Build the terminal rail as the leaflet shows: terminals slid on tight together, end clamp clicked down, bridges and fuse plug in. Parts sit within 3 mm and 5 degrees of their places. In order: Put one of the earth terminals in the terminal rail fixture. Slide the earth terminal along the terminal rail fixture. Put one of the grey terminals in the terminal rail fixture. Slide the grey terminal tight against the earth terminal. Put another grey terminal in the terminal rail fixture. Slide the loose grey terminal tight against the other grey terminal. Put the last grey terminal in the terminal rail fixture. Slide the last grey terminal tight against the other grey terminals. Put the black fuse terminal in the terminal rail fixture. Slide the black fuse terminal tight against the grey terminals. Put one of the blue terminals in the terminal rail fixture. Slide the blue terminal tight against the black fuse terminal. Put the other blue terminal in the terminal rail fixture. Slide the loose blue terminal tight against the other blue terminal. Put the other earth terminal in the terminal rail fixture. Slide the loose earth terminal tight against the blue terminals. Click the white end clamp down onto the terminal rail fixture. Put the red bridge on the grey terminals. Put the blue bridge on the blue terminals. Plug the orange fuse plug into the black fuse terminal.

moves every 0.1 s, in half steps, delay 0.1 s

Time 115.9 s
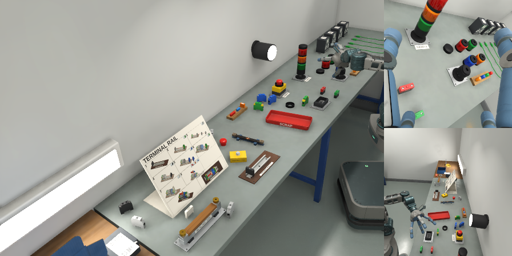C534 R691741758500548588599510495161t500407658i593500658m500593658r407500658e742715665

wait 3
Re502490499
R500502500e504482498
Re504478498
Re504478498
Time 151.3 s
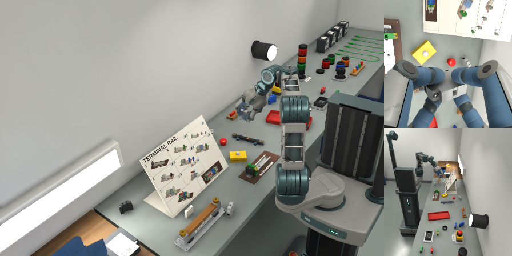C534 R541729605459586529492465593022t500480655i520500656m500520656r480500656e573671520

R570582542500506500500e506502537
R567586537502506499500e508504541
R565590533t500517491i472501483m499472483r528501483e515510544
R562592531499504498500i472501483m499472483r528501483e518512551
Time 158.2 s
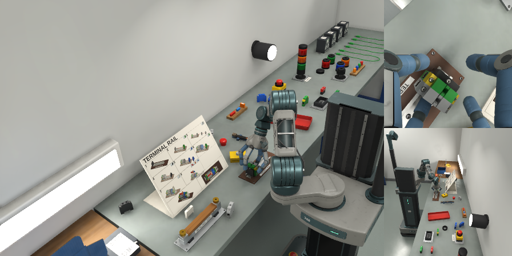C534 R542788584467587462424500565075t500453658i547500657m500547657r451500657e570686556

R512448523500502500500t500505500i496500500
R505428543502510499500t500505500i496500500m500495500
R491418559502518499500t500505500i496500500m500495500
R476416570504530498500t500503500i496500500
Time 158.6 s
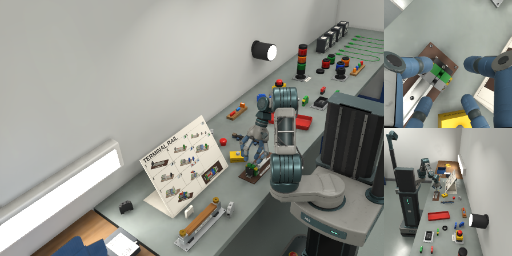C534 R542774592466587465428499569062t500460658i542500657m500541657r452500657e572682557

R466418572505542497500t500503499i497500500m500497499r504500500
R457422573506548499500t500509497i486500496m500486496r516500497
R451426574508552498500t500500501i499500500m500500501r509500500
R447432578509554500500t500505499i491500498m500491498r508500499
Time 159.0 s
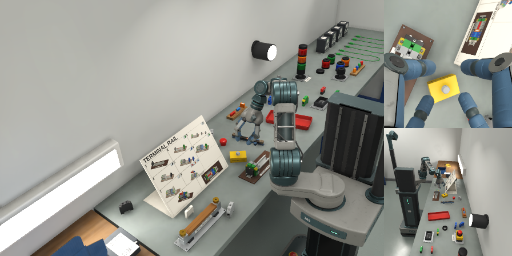C534 R534757608460590482455497589047t500466656i533500655m500532655r462500656e571677559

R444434577510554502500t500495502i505500502m500507502r500500502
R442436578511554503500m500505501
R441440581509556504500i506500502
R439444582508556502500t500498500
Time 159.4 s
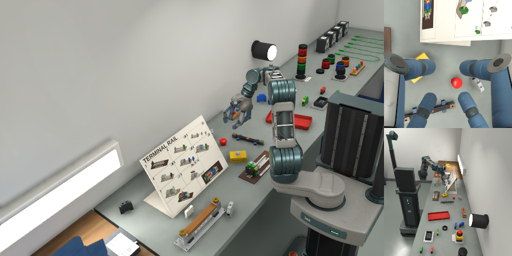C534 R522744625457590505493491599057t500462658i537500657m500537657r462500657e568676559

R436448584505554502500
R432454586503554501500
R433464590499556498500
R429482592495556496500
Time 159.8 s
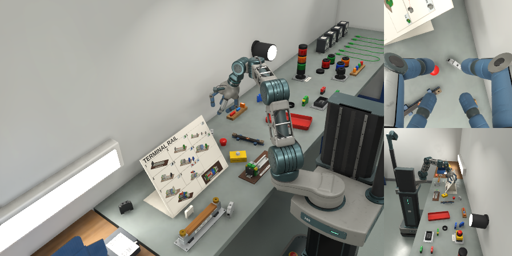C534 R509734644463591521532490594058t500461658i539500658m500538657r461500658e561679567

R430502589493556495500
R445534570487552489500
R464562547483546484500
R479586525484542488500e435598535
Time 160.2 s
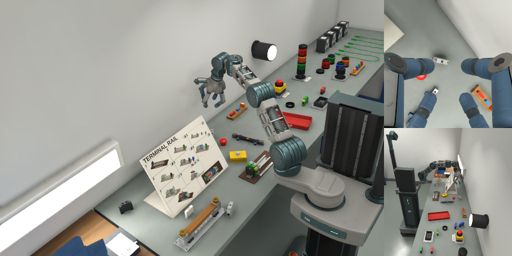C534 R498740659480595523564495577058t500461658i539500658m500538657r462500658e550695586

R491598509492536493500e436580491
R497596499497526495500e452548474
R501584502500516496500
R506554506
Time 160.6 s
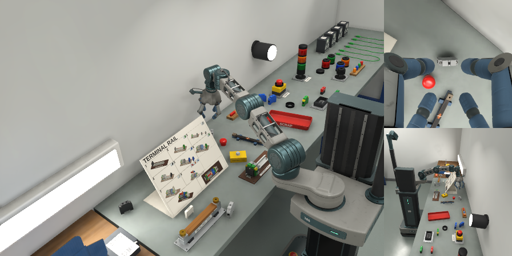C534 R497759660488597521578496563059t500461658i539500658m500538657r462500658e540707584

hold
hold
R499500498
hold
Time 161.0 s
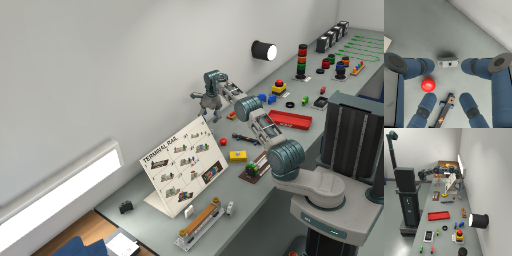C534 R497762660489597522578495562059t500461658i539500658m500538657r462500658e540707584

hold
R505464497506500503500
R512428496510502506500
R516396492514502506500
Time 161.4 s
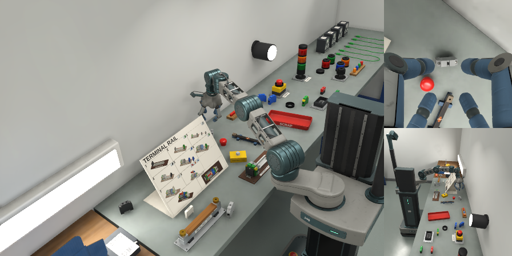C534 R498755660487596526578494562059t500461658i539500658m500538657r462500658e541703581

R519386492514502506500
R518382491515500508500
R519384490517502507500
R517400493514502506500
